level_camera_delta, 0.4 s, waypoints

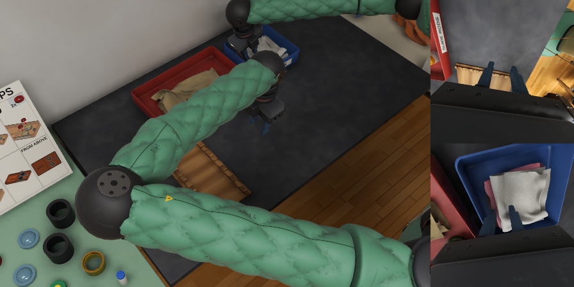R 119 1040 1134, 22 96 17, 75 -28 60, 28. L 118 939 747, 0 100 0, 63 0 -78, 36. Base. Camera 1091, 0 81 59, 100 0 0

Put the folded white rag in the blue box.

R499497499500500500500 L500500500500500500500 B500500500
